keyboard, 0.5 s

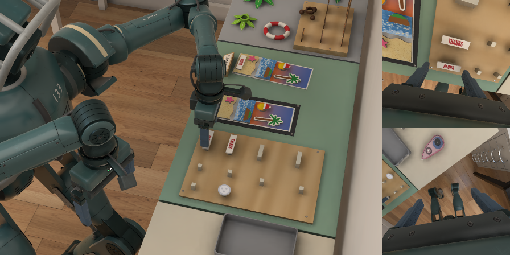R -172 976 707, 0 100 0, -60 0 -80, 110. L 26 1184 1062, -1 100 0, -26 0 -97, 75. Base. Camera 1234, -1 74 67, 100 2 0

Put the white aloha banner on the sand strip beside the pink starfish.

L> a1 f1 s4
